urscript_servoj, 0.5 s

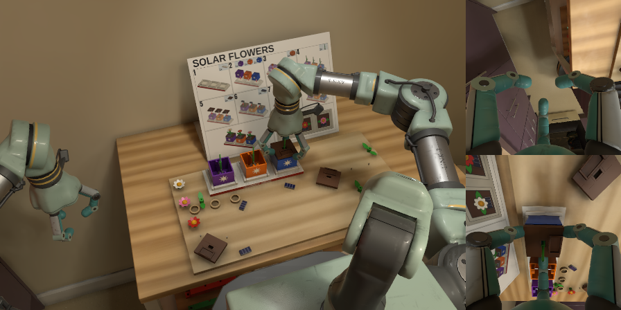R joints 98 28 -95 84 -119 109 50, 562 -151 80, 1 -2 -100, -87 49 -1, 59, tips 0 -39 141, 34 20 141, -29 17 138. L joints 115 65 -103 104 -118 119 -74, 447 387 146, 0 -1 -100, 30 -95 1, 42, tips 0 29 133, 25 -14 133, -25 -14 133. Torso joints 328. Base. Camera -115 177 847, 66 -18 -73, -29 -96 -3
servoj([1.7157, 0.4841, -1.6641, 1.4627, -2.0751, 1.9097, 0.8679]) # right
rq_move(150) # right
set_thumb([0.000, -0.039, 0.141]) # right
set_index([0.034, 0.020, 0.141]) # right
set_middle([-0.029, 0.017, 0.138]) # right
servoj([2.0101, 1.1309, -1.7966, 1.8087, -2.0585, 2.0839, -1.2998]) # left
rq_move(180) # left
set_thumb([0.000, 0.029, 0.133]) # left
set_index([0.025, -0.014, 0.133]) # left
set_middle([-0.025, -0.014, 0.133]) # left
set_torso([0.328])
set_base([0.000, 0.000, 0.0000])

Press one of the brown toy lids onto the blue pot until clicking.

servoj([1.7181, 0.4815, -1.6723, 1.4657, -2.0826, 1.9120, 0.8712]) # right
rq_move(178) # right
set_thumb([0.000, -0.013, 0.130]) # right
set_index([0.006, 0.001, 0.128]) # right
set_middle([-0.005, 0.003, 0.125]) # right
set_index([0.026, -0.015, 0.133]) # left
set_middle([-0.026, -0.015, 0.133]) # left
set_base([0.000, 0.000, -0.0002])
